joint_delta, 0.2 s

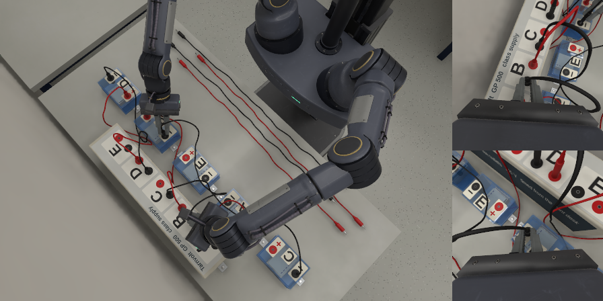R joints 21 43 27 98 -36 24 -23, 567 -144 88, 36 36 -86, 71 -70 0, 11. L joints 11 62 26 47 -15 66 -71, 682 133 142, 13 -48 -87, -97 -26 0, 11. Torso joints 513. Base. Camera 690 268 1131, -20 -21 -96, -73 68 0

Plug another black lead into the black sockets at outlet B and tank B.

R498508493499496493501489 L501506499500499495498489 B500500500
